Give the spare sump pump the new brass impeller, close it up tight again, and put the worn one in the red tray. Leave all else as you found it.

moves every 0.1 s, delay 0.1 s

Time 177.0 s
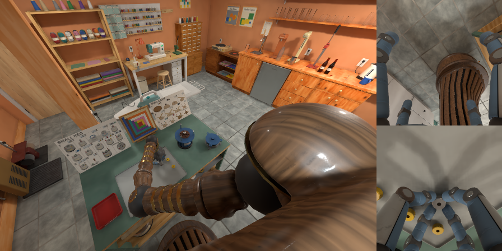C546 R438742380500600500441500581025t500478678i522500678m500522678r478499678e456639283 L383731151500600500424500566196t500610679i610500679m500390679r390500679e486646137 E464546

Rt500495500i504500500m500504500r496500500
Ri505500500m500505500r495500500
Ri504500501m500505501
Rt500498501i503500501
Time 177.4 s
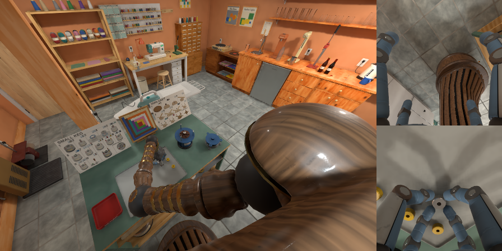C546 R438742380500600500441500581034t500473678i526500678m500526678r474499678e456639283 L383731151500600500424500566196t500610679i610500679m500390679r390500679e486646137 E464546

Rr498500501
Rt500499500
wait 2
Rr500501500
R501499500
R501490500
R501479500
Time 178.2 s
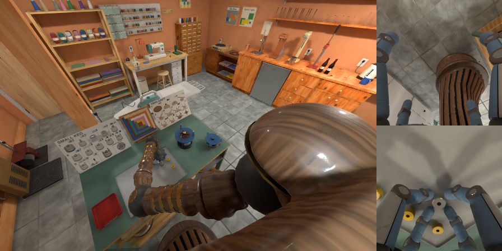C546 R438741380500600499441501581037t500471679i528500679m500528679r471500679e456639283 L383731151500600500424500566196t500610679i610500679m500390679r390500679e486646137 E464546

R501470499
R502465499e489487493
R501469500e490487495
R501479500e494491498
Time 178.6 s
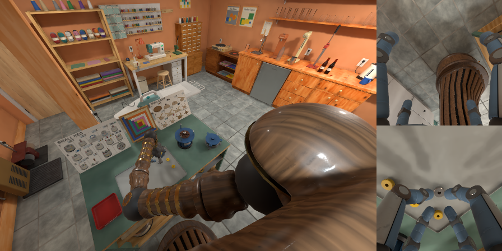C546 R438728380500600500441500581037t500471679i528500679m500528679r471500679e453636280 L383731151500600500424500566196t500610679i610500679m500390679r390500679e486646137 E464546

R501489500
hold
hold
Ri501500500
R502499500t500492503i513500504m500509503r488500504
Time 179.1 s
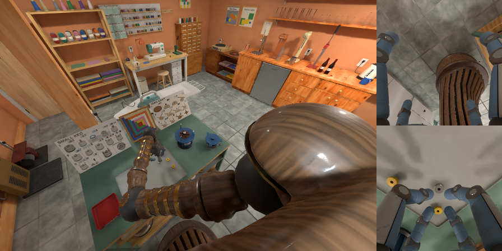C546 R438724380500600500441500581037t500471679i528500679m500528679r471500679e451633279 L383731151500600500424500566196t500610679i610500679m500390679r390500679e486646137 E464546

Rt500468508i540500508m500532507r460500508
Rt500441506i582500499m500560505r418500499
Rt500439499i598500479m500569497r402500479
Rt500454493i571500477m500552493r429500476
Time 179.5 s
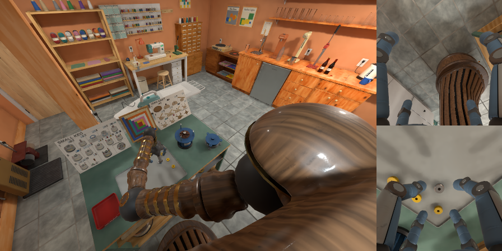C546 R438724380500600500441500581099t500439687i567500687m500557686r433500687e451633280 L383731151500600500424500566196t500610679i610500679m500390679r390500679e486646137 E464546

Rt500472493r464500481
Rt500486496i516500489r484500489
Ri510500491r490500492
Rr493500494
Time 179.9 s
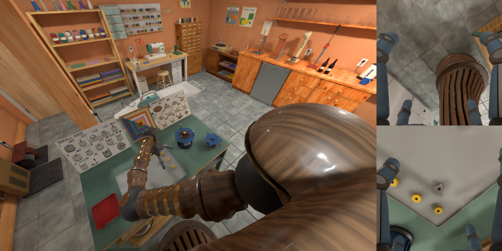C546 R438724380500600500441500581196t500390679i639500664m500608679r361500663e451633280 L383731151500600500424500566196t500610679i610500679m500390679r390500679e486646137 E464546

Rt500505500m500499500
R502498500t500512500m500493500
R502495501t500513500m500489500
R503492502t500510500m500489500
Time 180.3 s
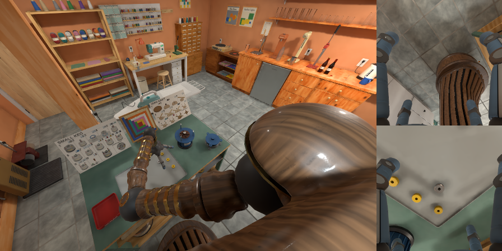C546 R438724380500600500441500581192t500395679i641500662m500607679r357500660e451633279 L383731151500600500424500566196t500610679i610500679m500390679r390500679e486646137 E464546

R504490502t500507500m500490500
R504488503t500505500m500490500
R504486503t500505500m500490500
R505483503500499500500t500506500m500490500
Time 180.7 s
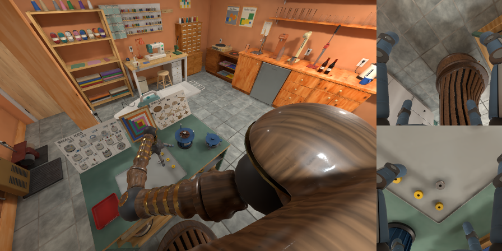C546 R439720381500600500441500581166t500407679i640500662m500592679r357500660e451632280 L383731151500600500424500566196t500610679i610500679m500390679r390500679e486646137 E464546

R506482504t500507500m500489500
R506480504t500508500m500489500
R506479505t500508500m500489500e494491503
R506480505t500507500m500489500e493490504
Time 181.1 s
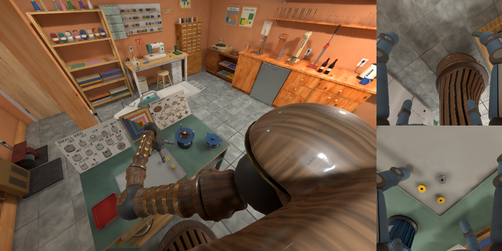C546 R441712383500600500440500580145t500415679i640500662m500579679r357500660e449631280 L383731151500600500424500566196t500610679i610500679m500390679r390500679e486646137 E464546

R507480505500499500500t500507500m500489500
R507480505t500507500m500488500
R507480505t500508500m500488500
R508481506t500508500m500488500
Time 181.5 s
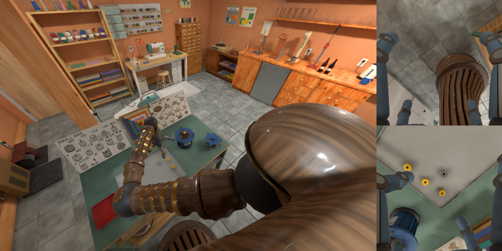C546 R443703385500600500439500580123t500424679i640500662m500566679r357500660e447627282 L383731151500600500425500566196t500610679i610500679m500390679r390500679e486646137 E464546

R510481507500499500500t500511500m500487500
R511483509t500512500m500487500
R512485511500499500500t500512500m500487495
R514488512500499500500t500512500m500487489e498494514
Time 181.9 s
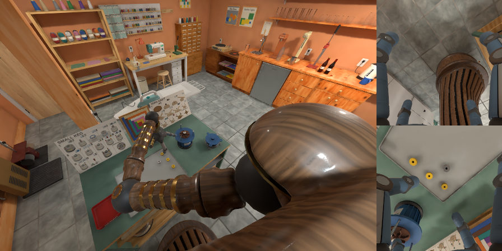C546 R447695389500600500439500579095t500437679i640500662m500551679r357500660e446625285 L383731151500600500424500566196t500610679i610500679m500390679r390500679e486646137 E464546

R515490513500498500500t500513500m500489488e499495514
R516492513500498500500t500513496m500488488e501498515
R517495514500498500500t500513491m500489493e502500516
R517496514t500511488m500490496
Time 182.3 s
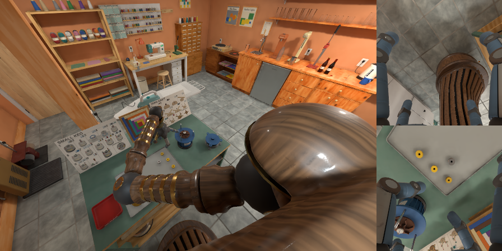C546 R453691394500600500437500577063t500453678i640500662m500536667r357500660e446624291 L383731151500600500424500566196t500610679i610500679m500390679r390500679e486646137 E464546

R516496514500499500500t500512488m500497499
R516496514500498500500t500511492m500497500
R517497514500498500500t500508496
R517497514500498500500t500505499
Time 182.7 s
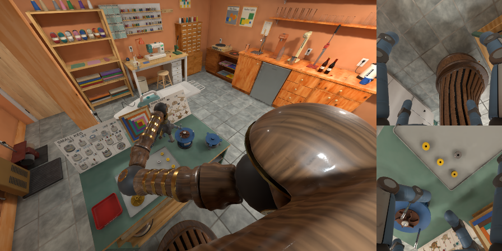C546 R459689400500600500435500576040t500469664i640500662m500528663r357500660e447623298 L383731151500600500424500566196t500610679i610500679m500390679r390500679e486646137 E464546

R516496514t500495503i505500495m500497498r497500498e503497516
R516496514500499500500t500492502m500499500e503496516
R517496515501498500500t500499499e504498516
R517497514t500505497m499500500
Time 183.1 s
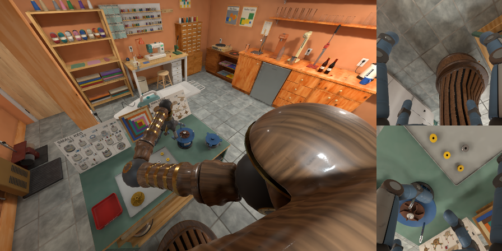C546 R466688407500600499433501574038t500468665i640500663m500525662r356500659e449623305 L383731151500600500424500566196t500610679i610500679m500390679r390500679e486646137 E464546

R517496514500499500500t500509496i504500496m500496497r502500502
R517496514500498500500t500504500i506500495m500501500r499500499
R517497514t500501499i505500495m500498499r500499500
R517497514500498500500t500500501i503500497m500502502r499500499
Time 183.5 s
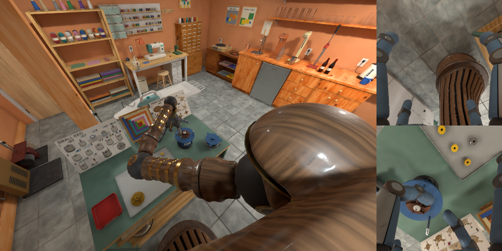C546 R473686413500600499431501572030t500474662i640500663m500523661r355500659e451623312 L383731151500600500424500566196t500610679i610500679m500390679r390500679e486646137 E464546

R516496515i503500497r499500499
R516496514501498500500m500502501
R517496514e505495516
R517496514500499500500
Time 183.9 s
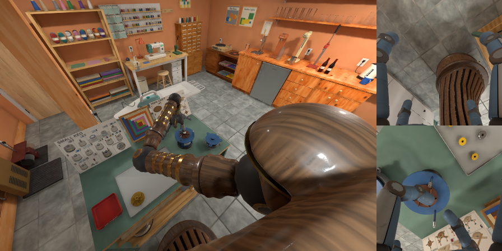C546 R479685420501600499429501570032t500474663i645500658m500525663r354500658e455623319 L383731151500600500424500566196t500610679i610500679m500390679r390500679e485646137 E464546

R517496514500498500500
R516498514
R516500514501498501500
R514503512
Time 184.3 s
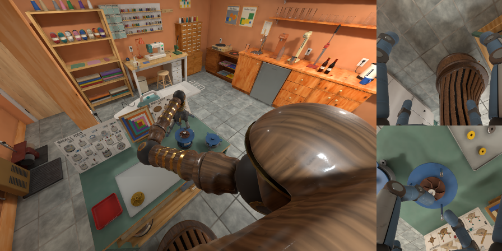C546 R486684426501600499427501568032t500474663i646500658m500526663r354500657e458621327 L383731151500600500424500566196t500610679i610500679m500390679r390500679e485646137 E464546

R513505510500499500500
R509508507
R506510504
R503511501
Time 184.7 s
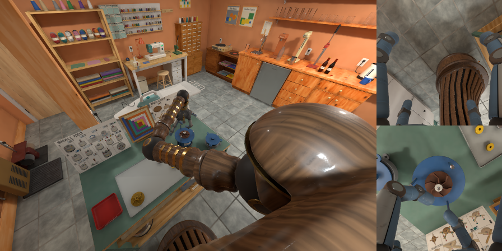C546 R491686431500600499426501567032t500474663i646500658m500526663r354500657e461622332 L383731151500600500424500566196t500610679i610500679m500390679r390500679e485646137 E464546

R502510500e501502500
R501508499e500501499
R501506499e501502499
R501506499e501502499
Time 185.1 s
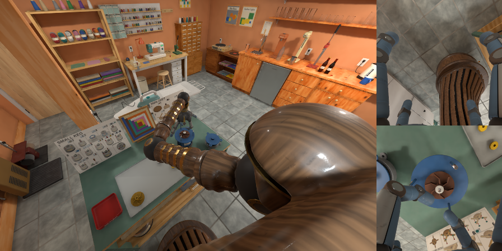C546 R492690431500600499426501567032t500474663i646500658m500526663r354500657e462623332 L383731151500600500424500566196t500610679i610500679m500390679r390500679e485646137 E464546

R501504500
R501501500
hold
hold
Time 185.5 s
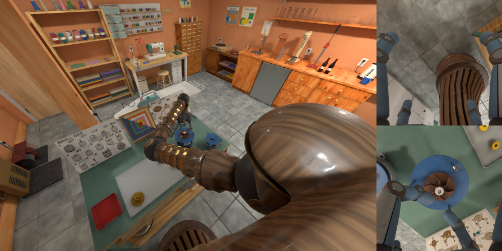C546 R492692431500600499426501567032t500474663i646500658m500526663r354500657e463623332 L383731151500600500424500566196t500610679i610500679m500390679r390500679e485646137 E464546

R501511499
R501524500
R502531500
R501531500
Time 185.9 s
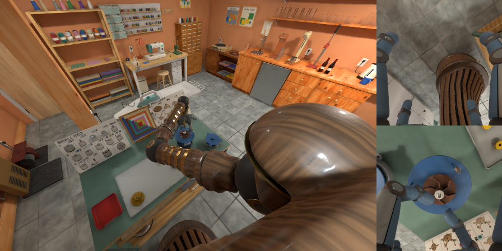C546 R491699431500600499426501567032t500474663i646500658m500526663r354500657e464626332 L383731151500600500424500566196t500610679i610500679m500390679r390500679e485646137 E464546

R501525499e505507499
R501516499
R501507499
hold
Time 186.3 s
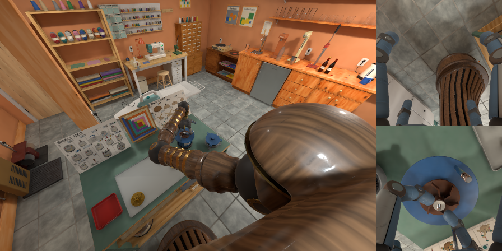C546 R492709431500600499426501567032t500474663i646500658m500526663r354500657e467629331 L383731151500600500424500566196t500610679i610500679m500390679r390500679e485646137 E464546

hold
Rt500503500m500497500
Rt500505500m500495500
Rm500495500
Rt500505500m500495500
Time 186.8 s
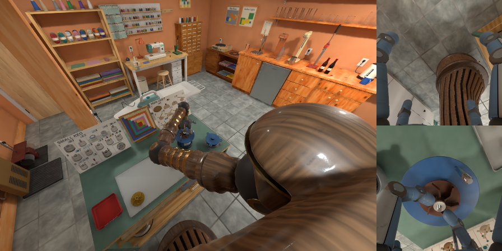C546 R492709431500600499426501567028t500477663i646500658m500524663r354500657e467629331 L383731151500600500424500566196t500610679i610500679m500390679r390500679e485646137 E464546

Rt500502500m500498500
Rt500502499i498500502m500497498r502500502
Rt500503498i493500506m500495496r507500506
Rm500495497r508500506
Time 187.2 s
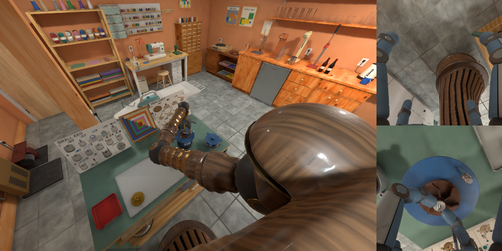C546 R492709431500600500426501567020t500480663i646500658m500520663r354500657e467629331 L383731151500600500424500566196t500610679i610500679m500390679r390500679e485646137 E464546

Ri492500506r508500506
Ri492500506r508500506
Ri492500506m500496498r508500505
Rt500503498i492500505r508500505
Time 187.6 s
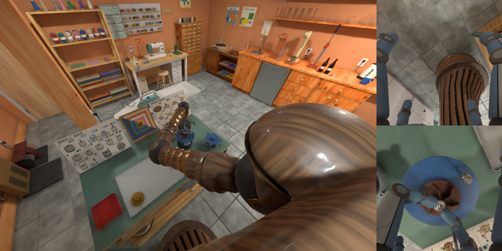C546 R492709431500600500426501567017t500482662i636500665m500518661r364500665e467629331 L383731151500600500424500566196t500610679i610500679m500390679r390500679e485646137 E464546

Ri492500505r508500505
R501499500i492500505m499496498r508500505
R501494500i492500505r508500504
R501487500i492500504r508500504
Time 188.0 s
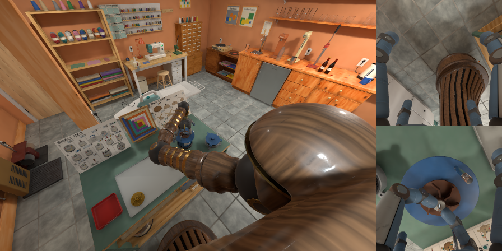C546 R492709431500600500426501567016t500482662i627500672m501518662r374500671e467629331 L383731151500600500424500566196t500610679i610500679m500390679r390500679e485646137 E464546

R501479499r507500504
R501471499
R505460499i496500502r504500502e491485504
R513455499e492482507
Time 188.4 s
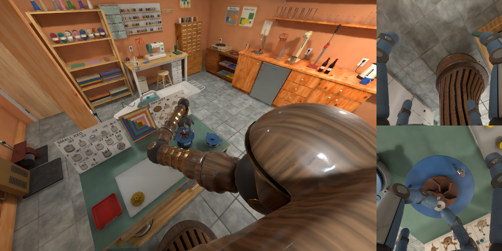C546 R492700431500600500426500567016t500482662i619500676m500518662r382500676e465627331 L383731151500600500424500566196t500610679i610500679m500390679r390500679e485646137 E464546

R532467499e502491511
R550485499500499500500e512501515
R560497498e518507517
R561501498499499500500e522508518
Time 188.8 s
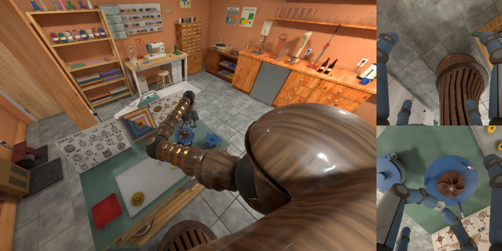C546 R504687431500600500425500566016t500482662i616500677m500518662r385500677e465623335 L383731151500600500424500566196t500610679i610500679m500390679r390500679e486646137 E464546

R560506498e524509518
R557512498500499500500e525510516
R547527497e524515511
R537540498e523518505
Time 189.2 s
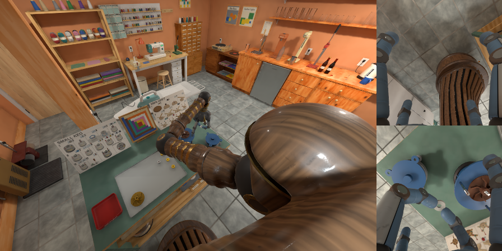C546 R530689430500600500424500565016t500482662i615500677m500518662r385500677e475627342 L383731151500600500424500566196t500610679i610500679m500390679r390500679e485646137 E464546

R529549498e522520501
R522551499e521519498
R516548499e518517497
R512541498e515514497
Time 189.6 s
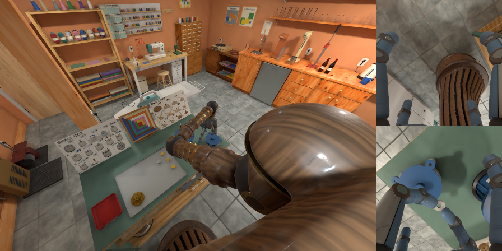C546 R543710430500600499424500565016t500482662i615500677m500518662r385500677e485635344 L383731151500600500424500566196t500610679i610500679m500390679r390500679e485646137 E464546

R506530498501499500500e510510497
R503520499e505506498
R500509499e502503499
R500502499
